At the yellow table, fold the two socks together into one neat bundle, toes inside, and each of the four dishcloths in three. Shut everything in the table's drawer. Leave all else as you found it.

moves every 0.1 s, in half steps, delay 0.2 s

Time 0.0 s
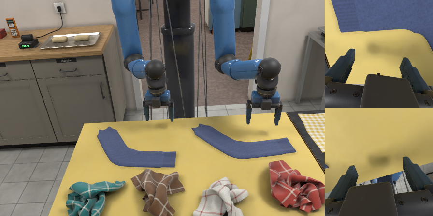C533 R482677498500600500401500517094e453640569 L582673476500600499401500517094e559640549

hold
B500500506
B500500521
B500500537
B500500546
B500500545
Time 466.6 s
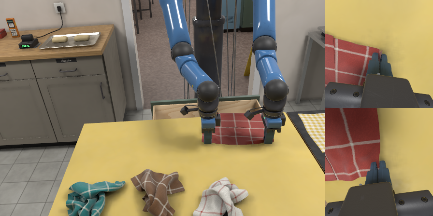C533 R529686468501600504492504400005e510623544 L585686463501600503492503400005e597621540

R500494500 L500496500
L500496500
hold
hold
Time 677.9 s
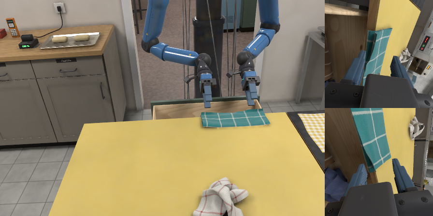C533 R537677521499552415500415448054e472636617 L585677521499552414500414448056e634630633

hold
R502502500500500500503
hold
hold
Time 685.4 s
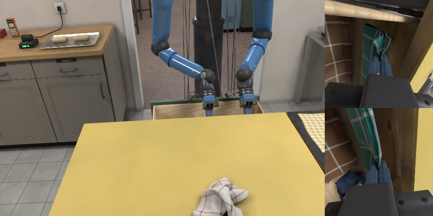C533 R538704515499572431500431428006e486640612 L582705515499572431500431428004e620637622

hold
hold
hold
hold
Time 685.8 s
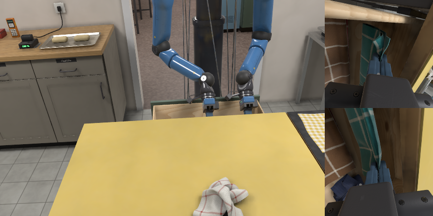C533 R538705514499571429500429429006e486640611 L582705514499571429500429429004e620637621

hold
hold
hold
hold
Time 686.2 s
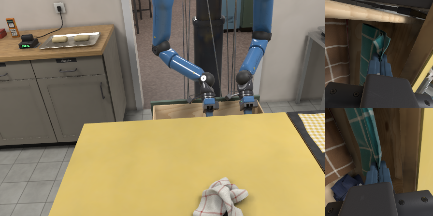C533 R538705514499571429500429429006e486640611 L582705514499571429500429429004e620637621

R500508500 L500508500
R500516500 L500516502
R500522500504500500500 L500522502504500500500
R500526500508500500500 L500526502508500500500
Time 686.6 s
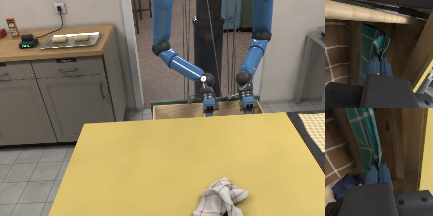C533 R538707514499571429500429429006e486640611 L582707514499571429500429429004e620637621

R498526504510500500500 L500526504510500500500
R498524508512500500500 L500524508512500500500
R500522516516500500500 L500522514516500500500
R500518522520500500500 L500520522520500500500
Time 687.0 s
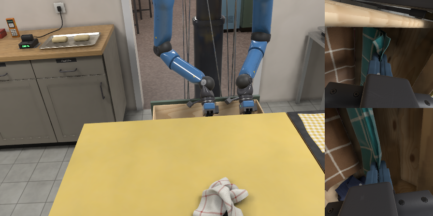C533 R538712515499575434500434425006e488640610 L582712515499575434500434425004e618638619

R500518524522500500500 L500518526522500500500
R500518524522500500500 L500518524522500500500
R500518524520500500500 L500518522522500500500
R500518522520500500500 L500518522520500500500
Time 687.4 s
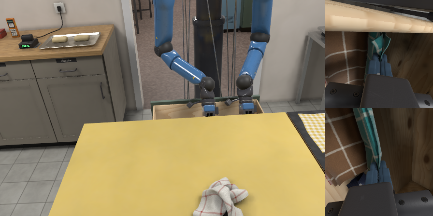C533 R538717520499585447500447415006e490641609 L582717520499585447500447415004e617639618

R498520522520500500500 L502518522518500500500
R498518522518500500500 L502518524518500500500
R500518524518500500500 L500518524520500498500
R500518524518500500500 L500518524520500498500
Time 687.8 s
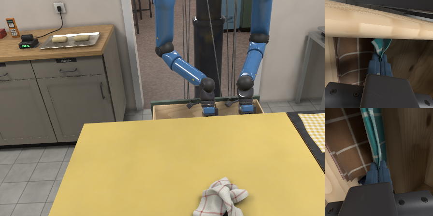C533 R538721525499592460500460408006e491641607 L583722525499592460499460408004e615639616

R500518524520500500500 L500518524520500500500
R500516524520500500500 L500516524520500500500
R498516522518500500500 L500516524518500500500
R500516522516500500500 L500516522516500500500
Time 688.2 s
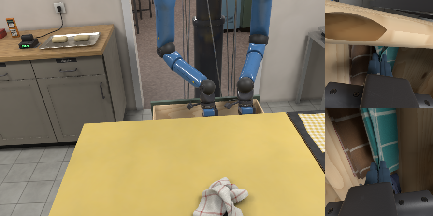C533 R538725530500596472500472404006e492641606 L582725530500596472499472404004e614640614

R500514518514500500500 L502514516514500500500
R500510512510500500500 L502510512510500500500
R498504506 L500504506
hold
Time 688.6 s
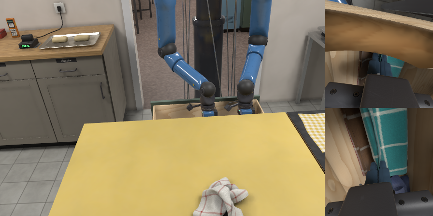C533 R538728534500599484499484401006e494641604 L583729534499599484499484401004e613640612

hold
hold
R500500502500500500505 L502500504502500500510
R500500504502500500511 L502500506504500500513
R500500508504500502500 L500500506504500500500
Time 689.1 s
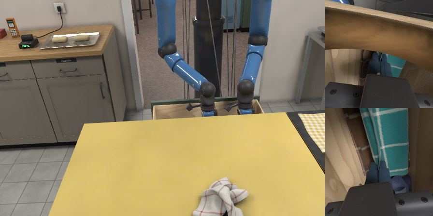C533 R538729535500599484499484401006e494641604 L582729534499599484499484401004e613640612

R500498508506500502520 L500498508504500500523
R500498510506500500500 L500498510506500500500
R500498510506500500511 L500498510508500500511
R500500510508500500500 L500498510508500500500
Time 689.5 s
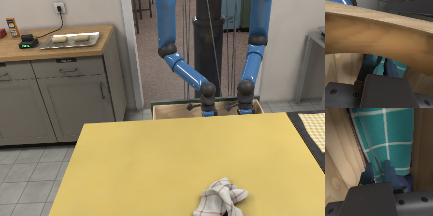C533 R538729536499599487500487401028e494642604 L583729536499599487499487401027e613640612

R500500512508500500504 L500500512508500500505
R500498514510500500500 L498500512508500500500
R500498514510500500500 L500498514510500500500
R502498514512500500500 L500498516512500500500
